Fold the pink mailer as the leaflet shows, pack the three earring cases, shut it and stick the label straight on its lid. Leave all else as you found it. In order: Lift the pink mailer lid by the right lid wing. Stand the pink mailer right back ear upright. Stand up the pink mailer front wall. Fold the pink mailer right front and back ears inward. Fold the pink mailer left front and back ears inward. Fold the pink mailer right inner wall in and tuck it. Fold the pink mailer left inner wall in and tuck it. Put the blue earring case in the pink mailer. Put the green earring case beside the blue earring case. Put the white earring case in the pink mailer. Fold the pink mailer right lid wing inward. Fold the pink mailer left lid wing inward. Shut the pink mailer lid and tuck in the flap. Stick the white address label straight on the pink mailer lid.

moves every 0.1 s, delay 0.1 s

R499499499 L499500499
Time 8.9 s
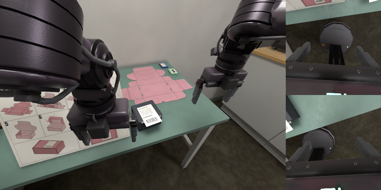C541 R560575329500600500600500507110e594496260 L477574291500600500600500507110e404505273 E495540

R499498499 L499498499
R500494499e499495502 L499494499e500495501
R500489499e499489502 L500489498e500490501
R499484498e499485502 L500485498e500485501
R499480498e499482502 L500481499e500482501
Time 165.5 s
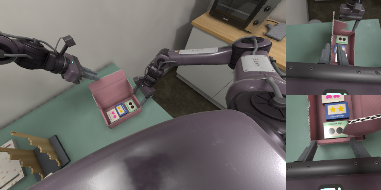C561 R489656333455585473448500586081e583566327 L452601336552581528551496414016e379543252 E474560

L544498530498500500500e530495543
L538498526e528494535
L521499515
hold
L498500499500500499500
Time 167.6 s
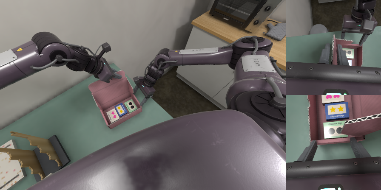C561 R489656333455585473448500586081e583566326 L468614346543581541551516416016e387548264 E474560

L498501502521500513500
L499501502521500513500
L499502502521500513497e498505499
L498503503521500513507
L498505504522499513500e501507502
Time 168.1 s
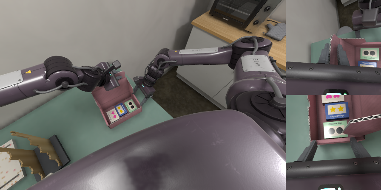C561 R489656333455585473448500586081e583566327 L468614346524566571541559431018e385550262 E474560

L498507505522499512500e504504505
L499507505520500512509
L499507504519500511500
L498509503517500510500e530483530
L498509504515500510500e543477538
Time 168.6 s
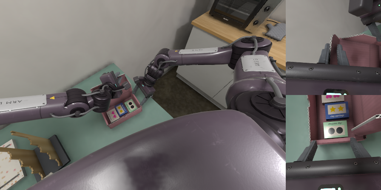C561 R489656334455585473448500586081e583566327 L467617348512538592525588460017e393547270 E474560

L498507505515500509500e541497533
L498505504511500507500e525513519
L497503502505500503500e510510507
hold
hold
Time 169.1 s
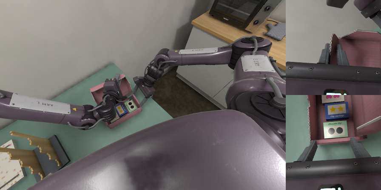C561 R489656333455585473448500586081e583566327 L467619348508523597515596476017e403547278 E474560

L500500500496500497500e483508487
L502498499489500493500e458522467
L502496499484500490500e452532454
L501495499483501489500e464531458
L500494499484501489500e479523470
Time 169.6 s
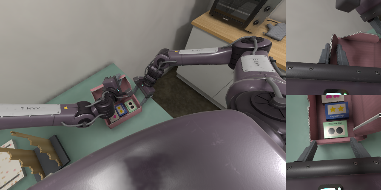C561 R489656334455585473448500586081e583566327 L468618347511539591525588459017e387559262 E474560

L501493498483501489500e490516482
L501492498481500489500e496515492
L500491498481500488500e503507500
L501490498480500487500e503497506
L502489497479500487500e505491510
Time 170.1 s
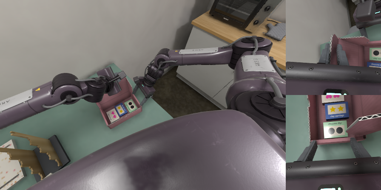C561 R489656333455585473448500586081e583566327 L468615345524565572541561432016e385564258 E474560

L503487496479500487511e506488511
L503480496479500487500
L502470497480500488540
L495472507481500488540
L485483523481500489540
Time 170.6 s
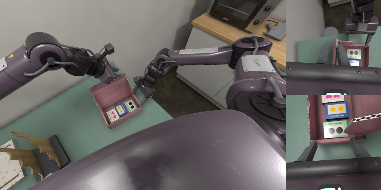C561 R489656333455585473448500586081e583566327 L469603344541580543551519416035e388556264 E474560

L485492525487501492532
L494497512495501496500
hold
L499500499
hold
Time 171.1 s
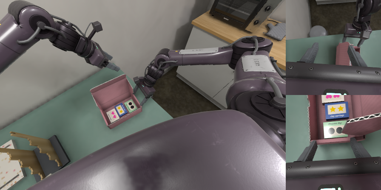C561 R489656333455585473448500586081e583566326 L465600351549582530552500414074e392554268 E474560

hold
L500502499
L502511495
L504520491501500501500
L503519493
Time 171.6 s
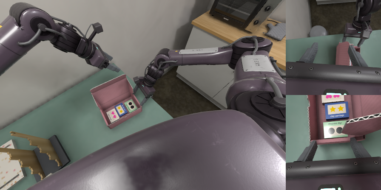C561 R489656333455585473448500586081e583566326 L466603350549582530552501414074e391557267 E474560

L502513496
L503509495
L506507490501500501500
L511508482504499502500
L515511475507499504500e491508488
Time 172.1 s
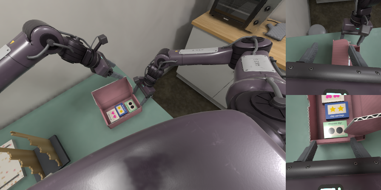C561 R489656333455585473448500586081e583566326 L468609345548582532552503414074e389561265 E474560

L516514473509500506500e492507489
L515517475511500507500
L513519478511500506500
L511521481509500505500
L508524486505500504500
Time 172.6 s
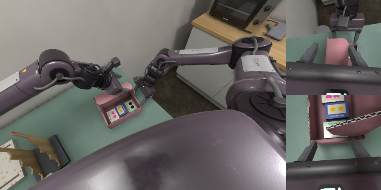C561 R489656333455585473448500586081e583566327 L477618332539579547551524417074e386567260 E474560

L505526491
L502526496
L500525499501500500488
L501519498501500501500
L502514496501500501477
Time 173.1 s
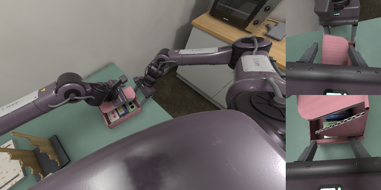C561 R489656333455585473448500586081e583566327 L479631328538578550550528418074e387573257 E474560

L502511496502500501500
L501510497503500502482e500502499
L501512496503500502500
L502513496503500502500
L502515495505500504500
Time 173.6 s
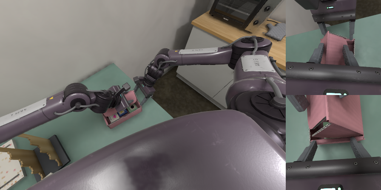C561 R489656334455585473448500586081e583566327 L480636326536577553549533419046e387576256 E474560

L502517495507500505500
L502517496506499504500
L501515497504499503500
L500515499
L499516499
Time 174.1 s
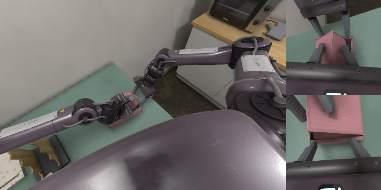C561 R489656334455585473448500586081e583566327 L482644323531573561547544423046e388581254 E474560

L499516499500500500500
L500515498500500500518
L502511494497500499500
L504507491494499497526
L505508490492500495500
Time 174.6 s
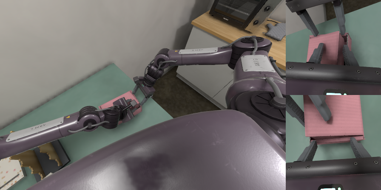C561 R489656333455585473448500586081e583566327 L483650321532574559547542422046e389583252 E474560

L505510492491500494500e502501502
L503510495491500494500
L501509497492500495500
L501509498493500496500
L500510499495500497500
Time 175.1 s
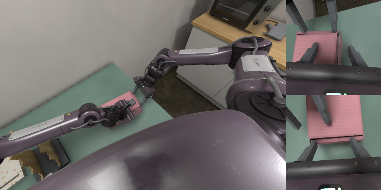C561 R489656333455585473448500586081e583566327 L485655318539579548551525417072e390585253 E474560

L500509500
L499508500499500500500
hold
hold
R506495499502502496488 L499488500
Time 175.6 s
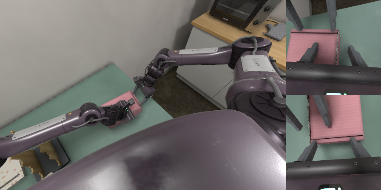C561 R489656334456585473448500586081e583566327 L485657318540579546551523417072e390585253 E474560

R511475503503503495460 L499471500
R514458509504505495460 L500458501
R521459510504506494460 L501456497e496481509
R515475506503504496473 L501457497e497479511
L500461498e498481510
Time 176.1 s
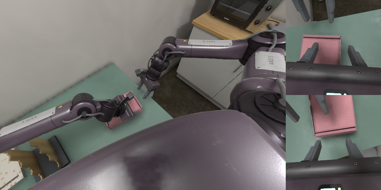C561 R497641337461590481456500590045e591559322 L486639316540580545551521417072e388577255 E474560

R499500500 L499477500
hold
hold
hold
hold
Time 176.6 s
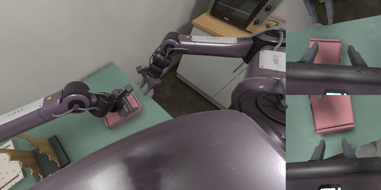C561 R498640337462591481456500590040e591559322 L486631317540580545551521417072e388574256 E474560

L500499498
hold
hold
hold
hold
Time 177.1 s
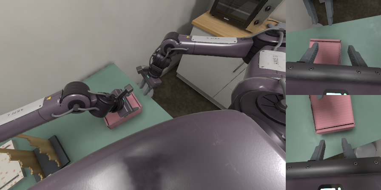C561 R498641337462591481456500590040e591559322 L486631317540580545551521417072e388574256 E474560

hold
R499499499 L500500497
hold
L500499498
hold
hold
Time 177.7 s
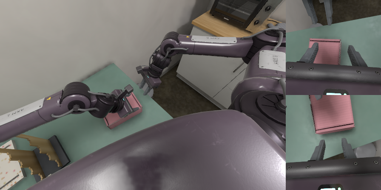C561 R498640337462591481456500590040e590559323 L486631316540580545551521417072e388574257 E474560

B500500499
B496502493
B490506482
B483511469
B477516457
B471520447
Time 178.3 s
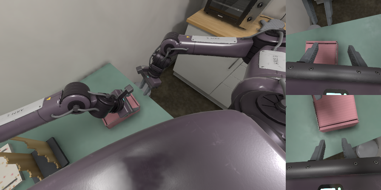C561 R498641336462591481456501590040e593558317 L486631315540580545551521417072e388574255 E474560

R499499497 B467523439
B464526432
B462528427
B461528426
B462527427
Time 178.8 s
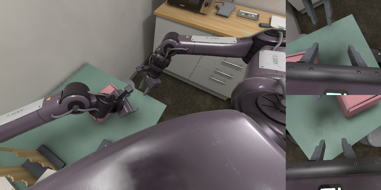C561 R497640337462591481456500590040e592559317 L486631316540580545551521417072e388574257 E474560

B463526430
B466524435
B469522442
B474518451
B480514462
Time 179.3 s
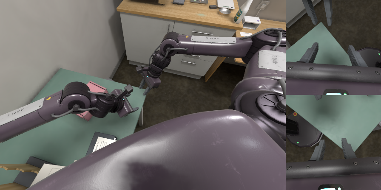C561 R497641337462591481456500590040e591559320 L485631317540580545551521417072e388574257 E474560

B487509475
B493504487
hold
L500500500
hold
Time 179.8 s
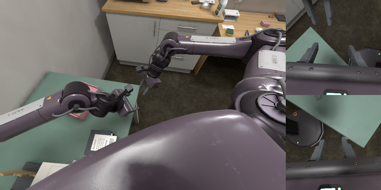C561 R497641338462591481456500590040e590559323 L486631317540580545551521417072e388574257 E474560

hold
hold
hold
hold
hold
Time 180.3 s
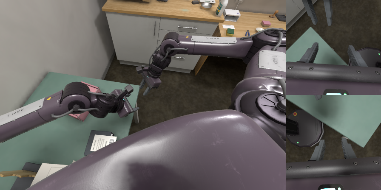C561 R497640337462591481456500590040e590559323 L486631316540580545551521417072e388574257 E474560

hold
R499500496501499501500 L496499499500499500491
R495501484505495508500 L476500503498495500500
R490502471510490515497 L454501507496492500482
R488503465512487518500 L445501508495490500500
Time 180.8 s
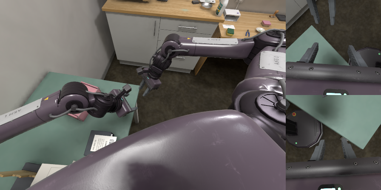C561 R496641333456588483451492587040e595559318 L478631318538581545555519419072e383572251 E474560

R487502465512487519500 L444501508494489500474
R488502466511488520500 L445501510494489500500
R489503466511488520500 L445502511495489500491e489488482
R489502466512487519500 L445502510495490500500e491488484
R489501465512487519500 L445501509494490500491e493490487
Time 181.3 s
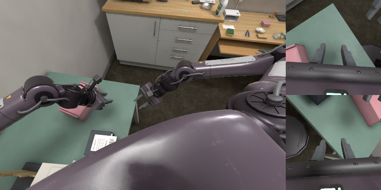C561 R489643314430571487442454567037e604560309 L448632324529586543571511430036e376566239 E474560

R490501464511488519500 L445501509494489501500
R491502464511488519497 L445502509495489501491
R490502464512488519500 L446502509495489500500
R491502464512487519500 L445501509495489500482
R491502463512487519500 L445501509495490501500
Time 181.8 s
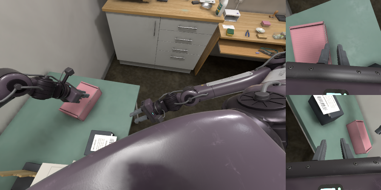C561 R483644295413545481451422540034e604567308 L417633330520590538584504446011e374563235 E474560

R491501463511488519500 L446501509494490501500
R492501463511487519500 L446501509494489500500
R492502463512487519496e482523508 L450501508495490500500e503493513
R492502463512488519500e479524508 L470500504497494501500
R494501466511488517500 L491499501
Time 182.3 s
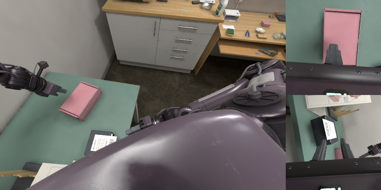C561 R479645275408518466477403510034e596579311 L388634335514594532593500462000e375560239 E474560

R498501478506493510500
R500500492502498504500 L502499498
hold
hold
hold
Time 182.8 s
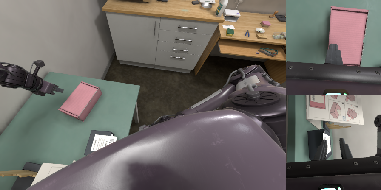C561 R477646267409509459490401501030e593583311 L388634335513594532593500462000e375560239 E474560

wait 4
R501500500 L501499499
hold
hold
hold
R490513500 L501499499
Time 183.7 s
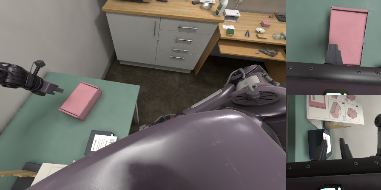C561 R477646268409509459490401501030e593583311 L388634335513594532593500462000e375560239 E474560

R479525502500499500500
R472523502
R470515502
R473508502
R479503501
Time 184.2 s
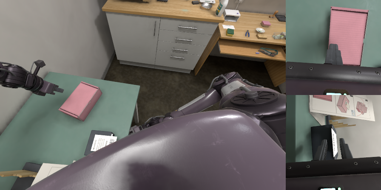C561 R463656269410508458490400501030e580595312 L388635335513594532593500462000e375560239 E474560

R488500501
R497499500
hold
R502499499500500500470
hold
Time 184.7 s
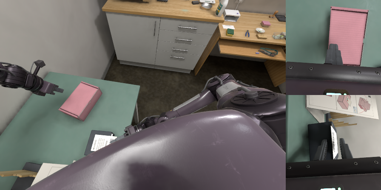C561 R460656269410509458490401501030e578596313 L388634335513594532593500462000e375560239 E474560

hold
hold
hold
hold
hold
hold
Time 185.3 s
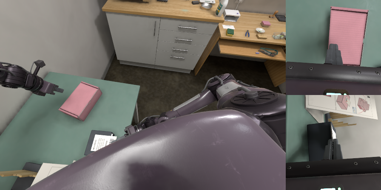C561 R460655269410508458490400501000e578596313 L388634335513594532593500462000e375560239 E474560

hold
hold
R508492499 L501500500499499500500
R517481498 L501501500498499501500
R527470498 L502501499498500501500
R525463501500501500500 L504500500498501501500
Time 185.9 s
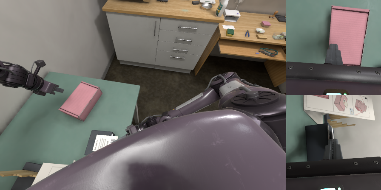C561 R465650269410509458490401501000e586589313 L388635335512595530593500463000e376560241 E474560

R500475517500503500500e508484506 L502501500498500501500
R472491535500505500500 L500502500497500501500
R458499545500505500500 L499503500497500501500
R458499546500506500500 L500502501498500501500
R460499544500506500500 L501501499498500502500
